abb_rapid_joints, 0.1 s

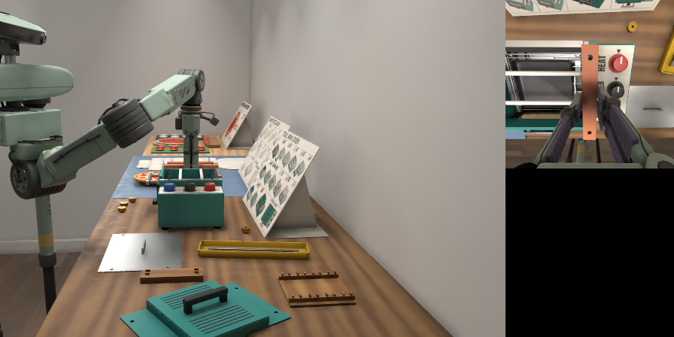R joints 14 116 -69 103 -60 102 70, 534 303 192, 0 0 -100, 45 -89 0, 23. Torso joints 618. Base. Camera 1199 -1028 473, -32 93 -20, 94 33 2
MoveAbsJ [14.2,115.7,-69.5,102.7,-59.6,102.4,69.6], vmax, fine, tool0;
g_MoveTo 23.2;
Set_torso [617.7];
Set_base [0.0,0.0,0.0];

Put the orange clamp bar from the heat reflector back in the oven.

MoveAbsJ [14.3,115.2,-70.0,103.6,-60.2,101.4,70.0], vmax, fine, tool0;
g_MoveTo 13.6;
Set_base [0.1,-0.1,0.0];
